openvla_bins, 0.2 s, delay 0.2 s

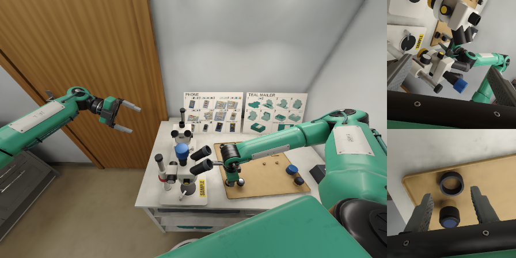R 186 254 660, 18 71 68, -7 -68 73, 55. L -270 -38 578, 86 39 32, 50 -78 -38, 110. Base. Camera 691, 0 -73 -68

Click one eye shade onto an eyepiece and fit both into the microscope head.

129 134 134 128 128 128 127 128 128 128 128 128 128 255 128 128 128
